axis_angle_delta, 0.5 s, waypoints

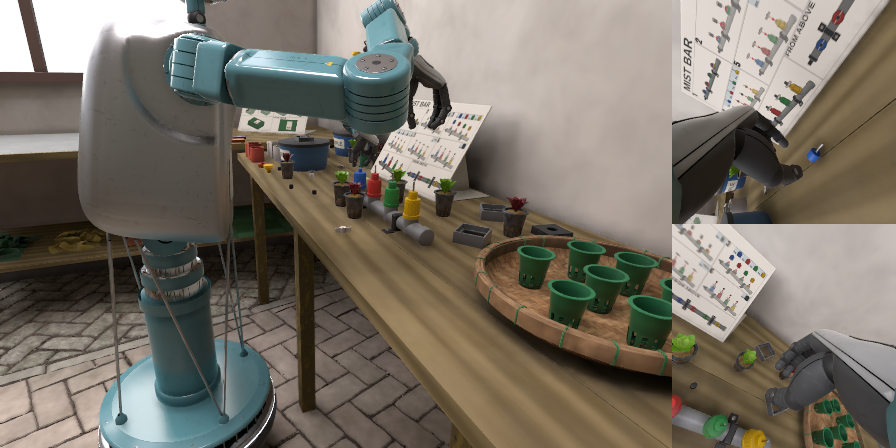R 547 -233 992, 0 0 -100, 99 -17 0, 30, tips 15 24 125, 23 69 126, 6 69 125. L 598 182 824, -8 40 -91, -98 -18 0, 20, tips 15 -23 124, 15 -72 125, 6 -43 74. Base. Camera 48 -982 1078, 35 87 -34, 93 -37 1

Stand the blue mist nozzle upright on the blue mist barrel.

right position: 0.0 0.0 0.0; gripper: 3.0; thumb: 0.0 0.0 0.0; index: -0.1 0.0 0.0; middle: 0.0 -0.1 0.0
left position: 0.0 0.0 -0.7; rotation: -0.72 -0.64 -0.27 0.1; gripper: 1.7; thumb: 0.0 -0.3 0.0; index: 0.0 0.1 0.0; middle: 0.0 0.0 0.0
base: 0.0 0.0 0.0
